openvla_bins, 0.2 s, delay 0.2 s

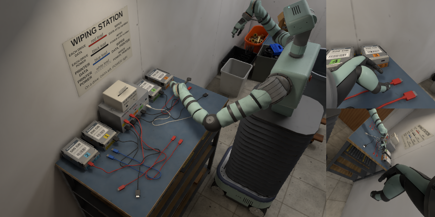R 477 -480 1727, -9 58 81, -84 38 -37, 19, tips 12 17 104, 12 61 105, 6 36 62. L 98 -144 1654, 43 4 90, 82 41 -41, 19, tips 13 -17 104, 13 -61 105, 5 -37 62. Base. Camera 1132, 0 -70 -71

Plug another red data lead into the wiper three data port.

128 128 128 128 128 128 59 128 128 128 128 128 128 128 128 128 136 127 144 128 131 130 36 128 127 128 128 128 128 128 128 128 128 128 128
